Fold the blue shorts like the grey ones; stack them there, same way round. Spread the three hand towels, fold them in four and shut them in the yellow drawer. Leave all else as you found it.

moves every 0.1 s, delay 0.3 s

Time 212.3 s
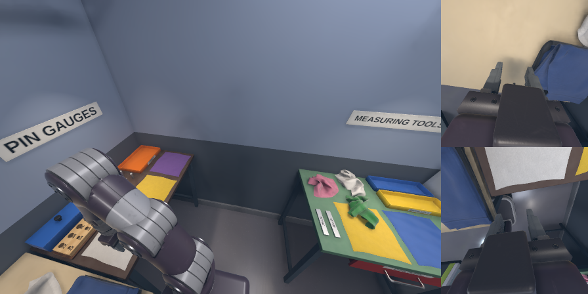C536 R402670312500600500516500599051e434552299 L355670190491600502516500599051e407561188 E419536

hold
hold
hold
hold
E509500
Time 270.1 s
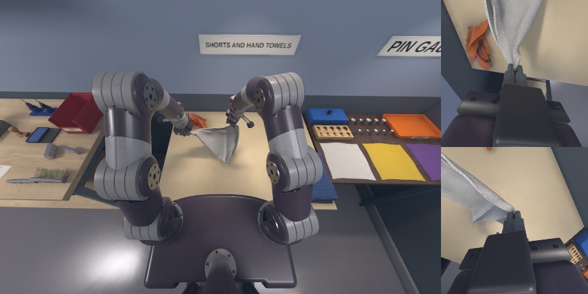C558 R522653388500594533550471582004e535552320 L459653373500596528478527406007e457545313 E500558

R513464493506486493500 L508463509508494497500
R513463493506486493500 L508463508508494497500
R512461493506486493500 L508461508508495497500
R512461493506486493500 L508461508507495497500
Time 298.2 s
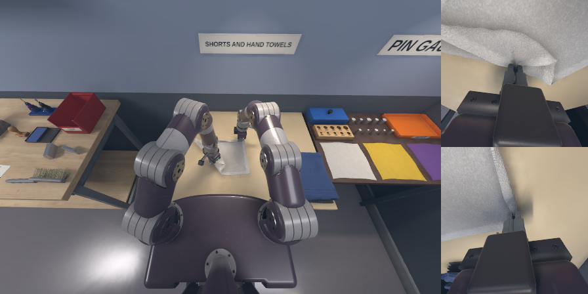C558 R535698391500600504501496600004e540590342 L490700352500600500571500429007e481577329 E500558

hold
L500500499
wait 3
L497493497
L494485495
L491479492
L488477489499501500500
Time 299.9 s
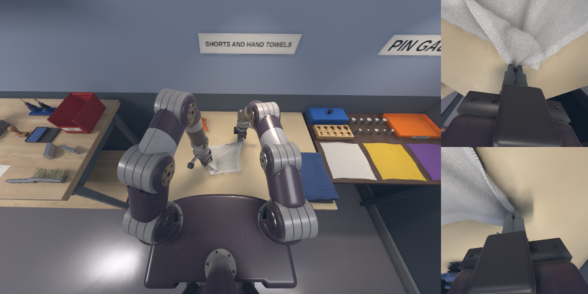C558 R535698391500600503501497600004e540590342 L479690342500600500571500430007e474565324 E500558

L482511485500498501500
L483515487500497500500
L487516491500497500500
L491513494500498501490
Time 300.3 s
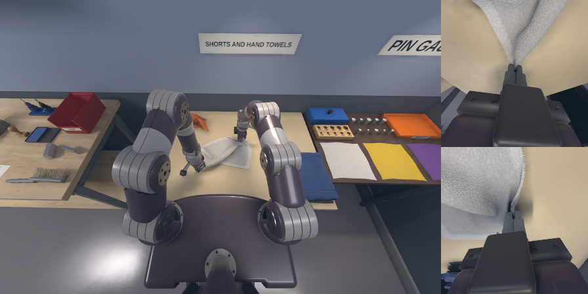C558 R535698391500600504501496600004e540590342 L470693334500600500574500433005e469565325 E500558

L495507496
hold
hold
hold
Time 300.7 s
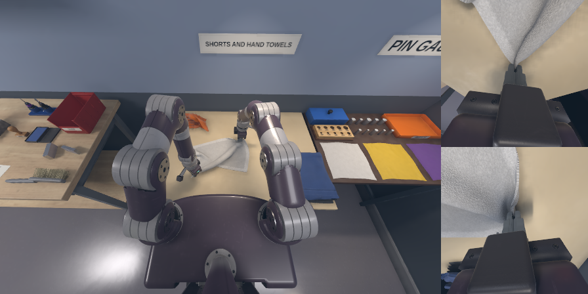C558 R535698391500600504501496600004e540590342 L465699331500600499576500435005e465571327 E500558

L500500499
hold
hold
hold
L500499499500500499536
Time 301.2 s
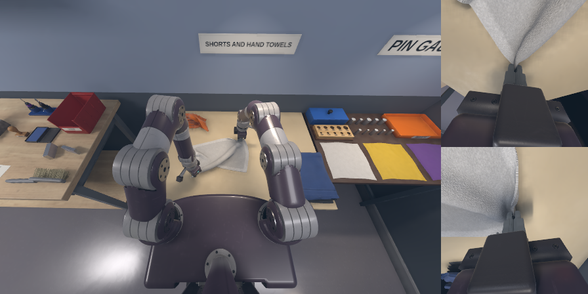C558 R535698391500600504501496600004e540590342 L465699331499600499576500435005e465572328 E500558

hold
hold
hold
hold
hold
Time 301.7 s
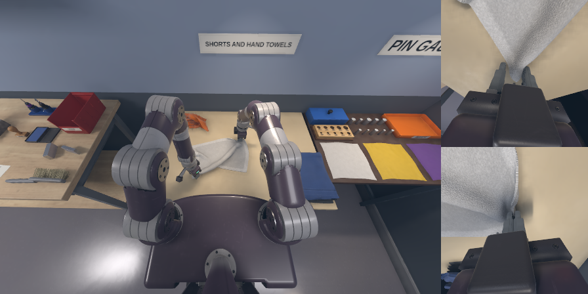C558 R535698391500600504501496600004e540590342 L465699331500600499576499435041e464572327 E500558

hold
L499488500500502500500
L497476501501505500500
L494469504501509500500
L489468509500512501500e489472485
L481471519500514501500e483478488
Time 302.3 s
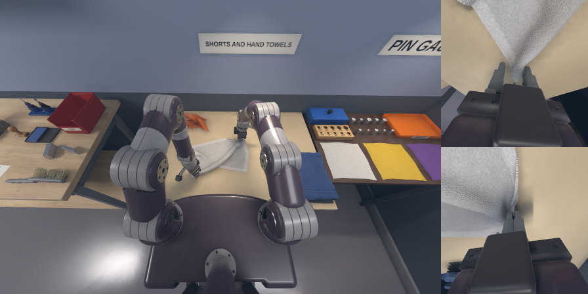C558 R535698391500600503501497600004e540590341 L465696331500600500575500434041e464570326 E500558

L475475528500514500500e479485492
L470480535500515500500
L468484539500515501500
L468489540500515501500
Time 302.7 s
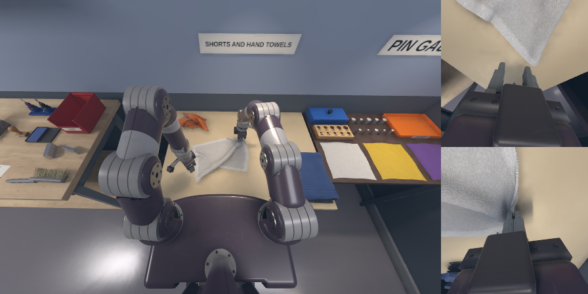C558 R535698391500600504501496600004e540590342 L459684337500600501562501422041e459559321 E500558

L470493539500515501500
L471497539500516501500
L473499537500516501500
L478499531501514501500
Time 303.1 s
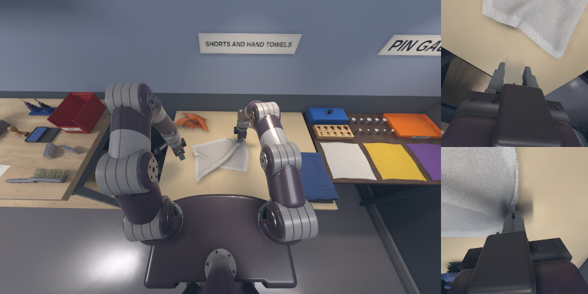C558 R535698391500600504501496600004e540590342 L447678354501600500544500410041e450557321 E500558

L484499523501510501500
L492500513501506501500
hold
hold
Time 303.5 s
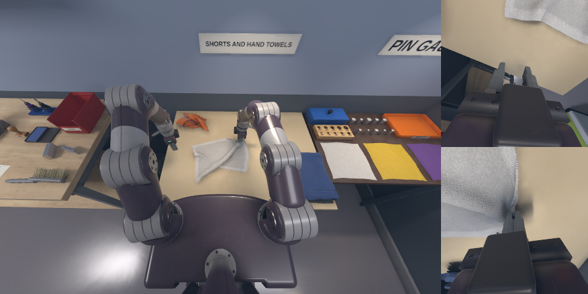C558 R535698391500600504501496600004e541590341 L437677368500600500524500403041e444563326 E500558

hold
L500499499
hold
L507499501
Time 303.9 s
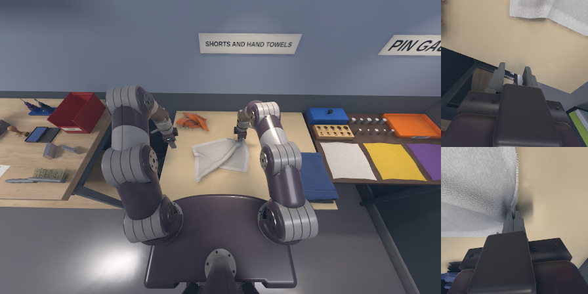C558 R535698391500600504501496600004e540590341 L435678370500600500520500402041e443565328 E500558

L521500504500499500500
L534502508
L545505511500498500500
L547510512500498499500
L543514511500498499500
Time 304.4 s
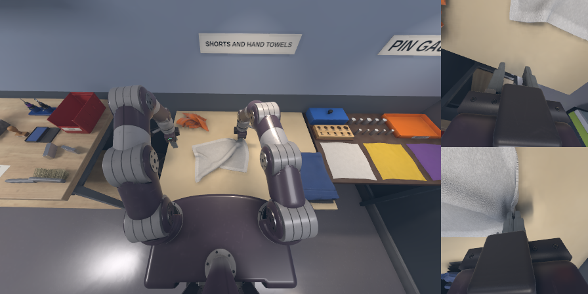C558 R535698391500600504501496600004e541590341 L439678371500600500521500402041e446565329 E500558

L535517509500498499497
L528519507501497499497
L520521504
L512523502501498499500
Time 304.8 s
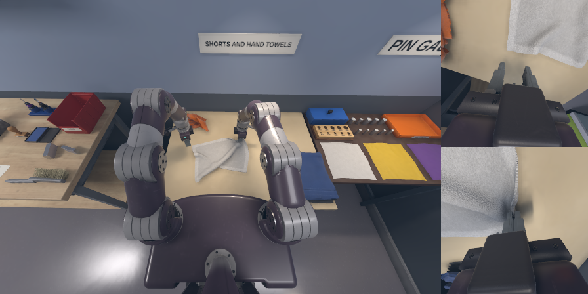C558 R535698391500600504501496600004e540590341 L456682376499600500523500403041e456570332 E500558

L505524501
L502523500500499500500
L500517499
L500508499
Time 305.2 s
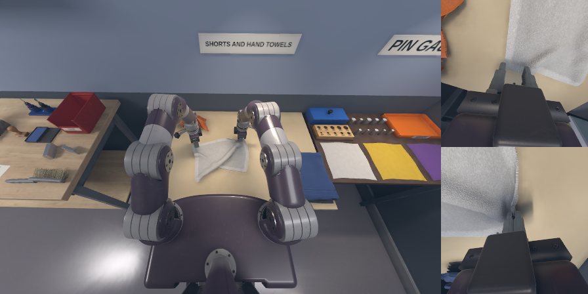C558 R535698391500600504501496600004e540590341 L465691378500600500527500404038e461578336 E500558

L500501499
hold
hold
L500500499
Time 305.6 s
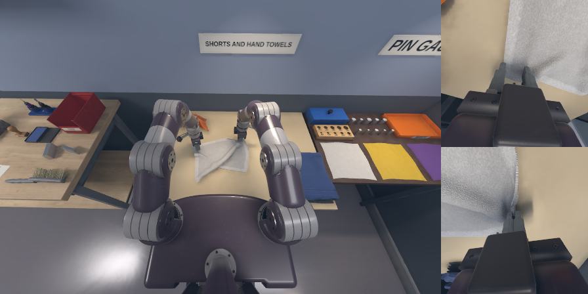C558 R535698391500600504501496600004e540590341 L466699378500600499527499404038e462584338 E500558

L500502499
L500504499
L500505500
L500505499
L500505499
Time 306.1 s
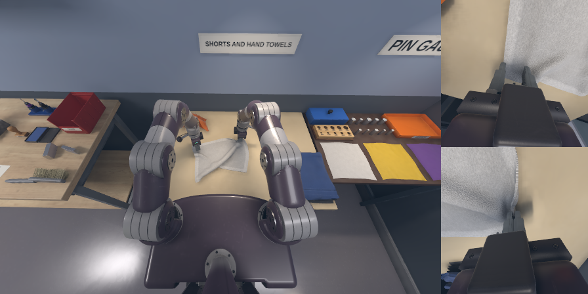C558 R535698391500600504501496600004e540590341 L466699378500600500527500404038e462584338 E500558

L500505499
L500505499
L500499499
hold
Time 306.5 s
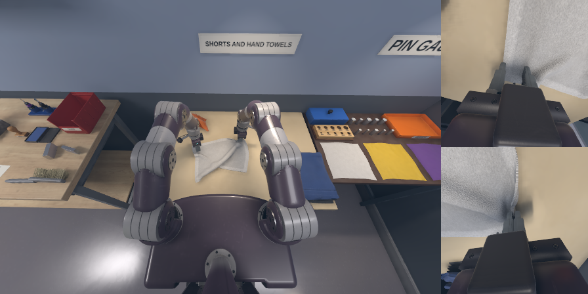C558 R535698391500600504501496600004e540590341 L466702378500600500527500404038e462587339 E500558

hold
hold
hold
hold
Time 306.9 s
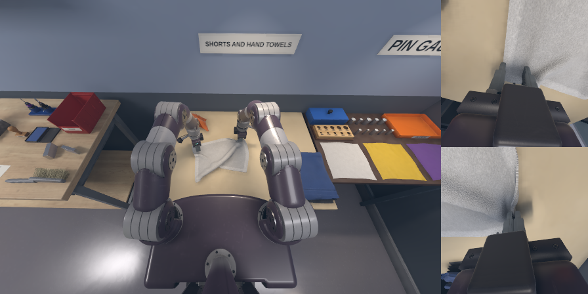C558 R535698391500600504501496600004e540590342 L466702378500600500527500404038e462587339 E500558

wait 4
L500500499500500500491
hold
L500500499501500500503
hold
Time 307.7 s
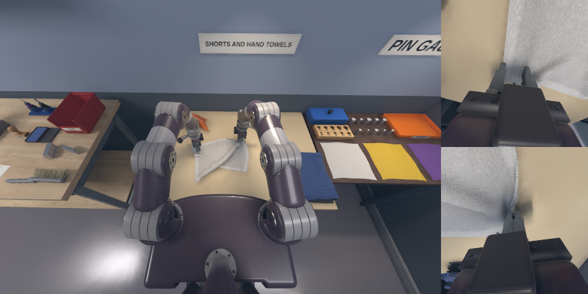C558 R535698391500600504501496600004e540590341 L466702378500600500527500404038e462587339 E500558

L500500499500500500490
L500500499500500500490
hold
L499500499500500500503
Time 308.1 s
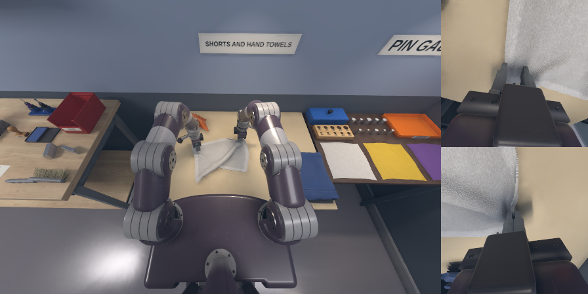C558 R535698391500600504501496600004e540590341 L466702378500600500527500404032e462587339 E500558

L499501499500500500496
hold
L500500498
hold
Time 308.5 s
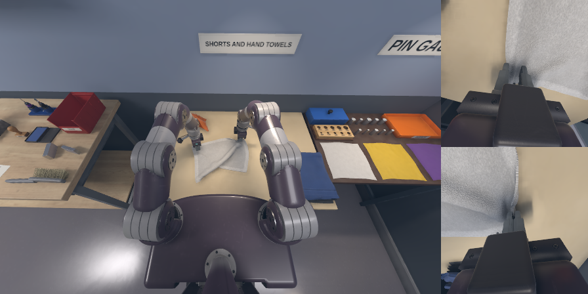C558 R535698391500600504501496600004e540590341 L466702379500600500527500404025e462587339 E500558

L500500499500500500492
hold
L499501499500500500495
L499501498500500500495
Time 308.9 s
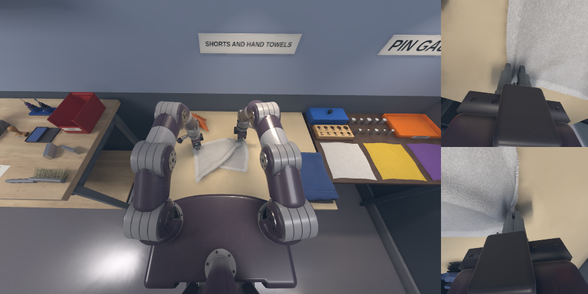C558 R535698391500600504501496600004e540590341 L466702378500600500527500404018e462587339 E500558

L499500498
hold
hold
L500500499500500500490
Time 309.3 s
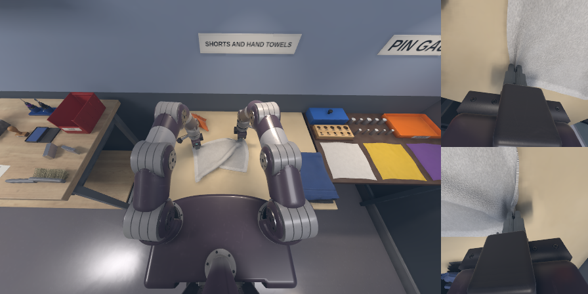C558 R535698391500600504501496600004e540590341 L465702378500600500527500404005e462587339 E500558

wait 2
R500490498 L499490499500502500500
R500480496 L498478499501504500500
R500469492501500500500 L497465499501506501500
R500463488 L497457498501507501500
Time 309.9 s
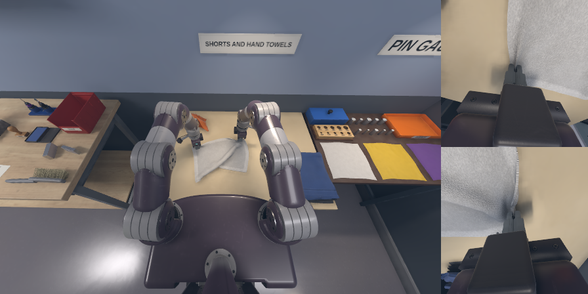C558 R535698391500600504501496600004e540590341 L465702379500600500528500404004e462587339 E500558

R500459487501500500500 L498454498502507501500
R499459485501500500500 L499455497502507500500
R500459483502500500500 L499457495503507500500
R500460480502500500500 L498458492503506501500
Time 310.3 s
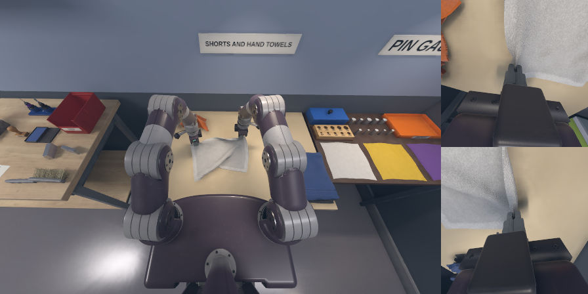C558 R535687389500600505501495600004e540579338 L465689378500600502520502402004e461576335 E500558

R500459476502500500500 L498458488503506501500
R500459474502500500500 L498458485503506501500
R501460473502500500500 L498459483503506501500
R501461472502500500500 L498460481503506501500
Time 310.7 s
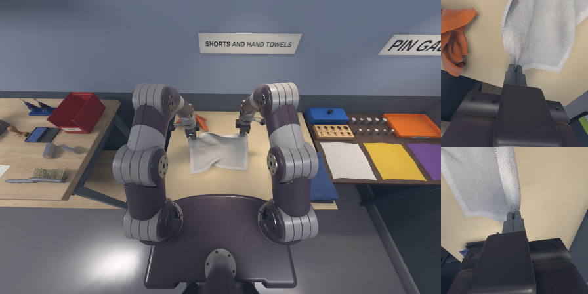C558 R535670382500600509501491600004e541562329 L464671377500600507511507401004e460561327 E500558

R500461472502500500500 L498460480503505500500
R500461473502500500500 L498461480502504500500
R500462473 L498462478502502500500
R500463472501500500500 L499463475
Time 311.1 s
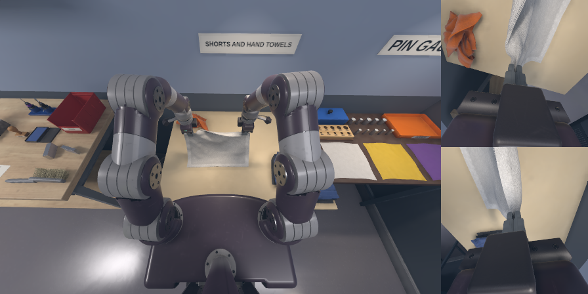C558 R535654372500599513501487599004e542547316 L463654371499599512503512401004e459548314 E500558

R500463471501500500500 L500463472501500500500
R501464471501500500500 L501464470
R501470475501500500500 L501471473501501500500
R500478481 L501478479
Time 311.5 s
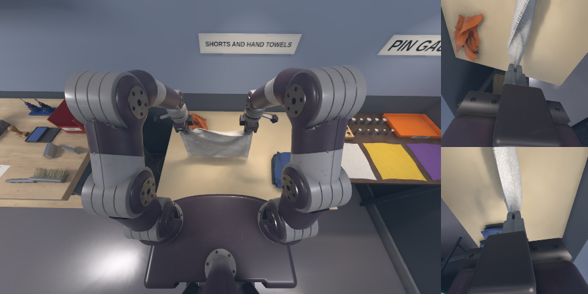C558 R535638361500599516500484599004e544536299 L462639362500599516500516401004e458537299 E500558

R500488490 L501488489500500500500
R500495497
L500500501
hold
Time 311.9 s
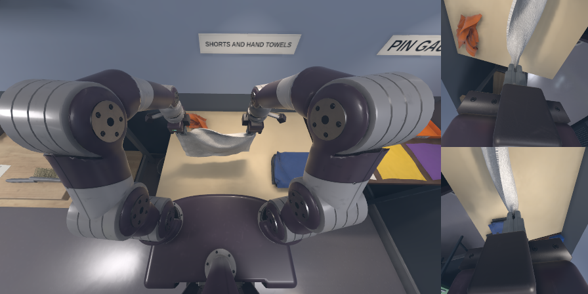C558 R535626351500598517501483598004e546530285 L462626351500598517499517402004e457531284 E500558

L500499499
R500499498501500500500
hold
L500499498
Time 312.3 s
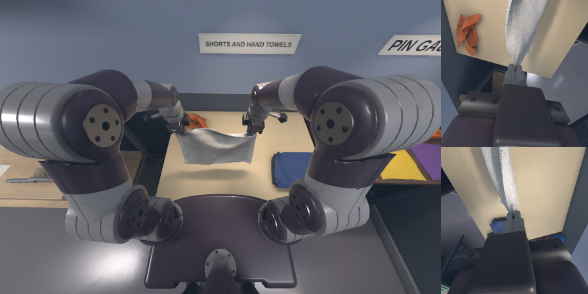C558 R535625350500599517501483599004e546530283 L462626350500599517500517401004e457531282 E500558

hold
L500499499
hold
hold
